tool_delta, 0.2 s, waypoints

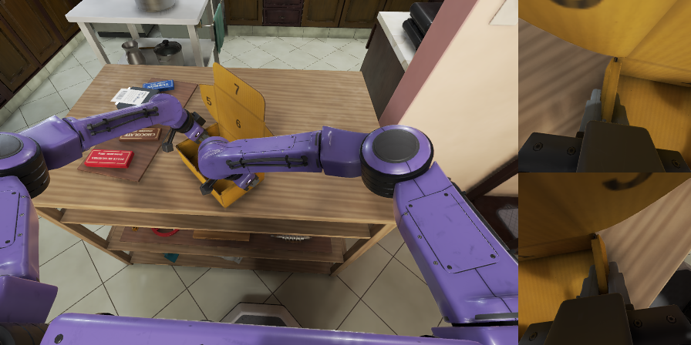R -23 592 388, 34 89 31, 66 1 -75, 14. L -177 601 559, 34 89 31, 67 0 -75, 13. Base. Head 3 55. Camera 1455, 0 82 57, 100 0 0

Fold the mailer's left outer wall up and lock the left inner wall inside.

R486499528500500498495 L491498520500500499496 B500500500
